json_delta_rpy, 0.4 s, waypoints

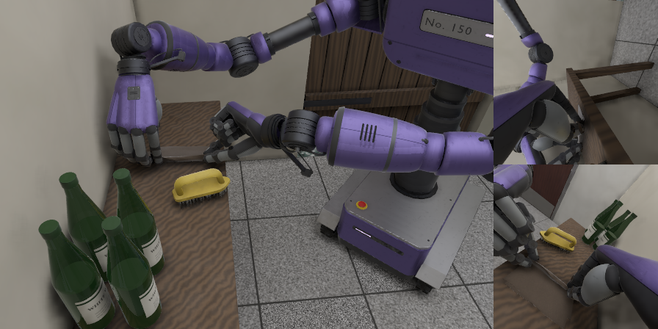R 940 -573 35, 0 1 -100, 71 70 1, 0, tips 26 69 218, 37 91 220, 7 89 218, -22 88 213, -48 92 191. L 822 -454 30, 57 -61 -56, 72 69 -2, 0, tips 27 -69 217, 29 -95 219, 12 -79 109, -18 -75 98, -39 -73 89. Camera 1427 183 748, -58 -48 -66, -63 77 0

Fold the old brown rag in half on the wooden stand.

{"right": {"position": {"x": 9.6, "y": 9.5, "z": -2.1}, "rotation": {"roll": 0.3, "pitch": -0.3, "yaw": 0.5}, "grip": 0.06, "thumb": {"thumb_x": 0.4, "thumb_y": -9.8, "thumb_z": -0.5}, "index": {"index_x": -0.4, "index_y": 15.4, "index_z": -0.4}, "middle": {"middle_x": 0.0, "middle_y": 15.1, "middle_z": 1.1}, "ring": {"ring_x": 0.0, "ring_y": 16.0, "ring_z": -0.1}, "little": {"little_x": -0.2, "little_y": 14.6, "little_z": -0.1}}, "left": {"position": {"x": 0.2, "y": 0.0, "z": -0.1}, "thumb": {"thumb_x": 0.0, "thumb_y": -6.1, "thumb_z": -2.0}, "index": {"index_x": 0.9, "index_y": 5.8, "index_z": -1.8}, "middle": {"middle_x": -0.1, "middle_y": -0.1, "middle_z": 0.0}, "ring": {"ring_x": 0.4, "ring_y": 0.1, "ring_z": -0.2}, "little": {"little_x": 0.8, "little_y": 0.1, "little_z": 0.1}}}
